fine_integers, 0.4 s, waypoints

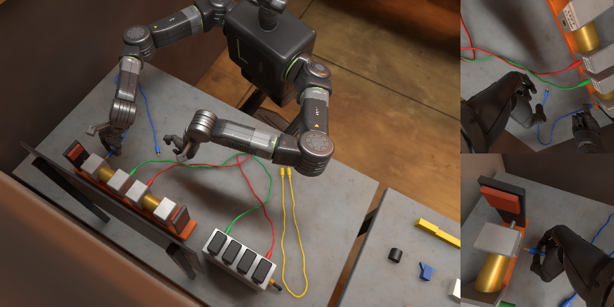R 676 -100 899, 31 36 -88, 13 -93 -34, 2, tips 17 34 106, 18 57 107, 7 45 62, -10 43 55, -22 42 51. L 531 45 975, 33 -82 -47, 14 -45 88, 14, tips 17 -26 107, 18 -68 108, 6 -43 74, -10 -41 66, -21 -39 60. Base. Camera 748 528 1943, -32 -30 -90, -72 69 2
67578,-10036,89893,-27345,-1071,-4671,226,1703,3387,10618,1844,5748,10750,663,4478,6242,-1029,4345,5531,-2231,4222,5062,53099,4540,97465,20429,3503,2626,1417,1724,-2625,10662,1761,-6777,10750,609,-4307,7370,-961,-4051,6563,-2109,-3873,5973,0,0,0

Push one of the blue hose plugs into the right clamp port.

69125,-9638,89941,-27351,-1054,-4709,0,1874,4396,10067,2044,4679,10180,665,4457,6304,-1062,4274,5579,-2191,4228,5083,53046,4500,97480,20433,3498,2627,1360,1722,-2706,10663,1763,-6780,10746,612,-4364,7314,-963,-4056,6560,-2087,-3867,5978,-4,29,0
